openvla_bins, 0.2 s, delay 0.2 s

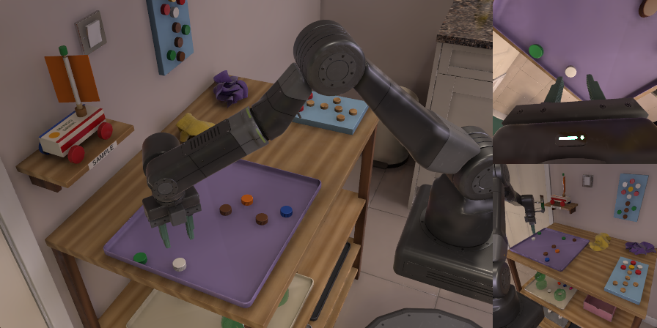R -149 161 1152, 6 79 61, 91 -30 30, 44. Base. Camera 1750, -6 -79 -61

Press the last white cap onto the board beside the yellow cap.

128 136 133 127 129 130 102 128 128 128
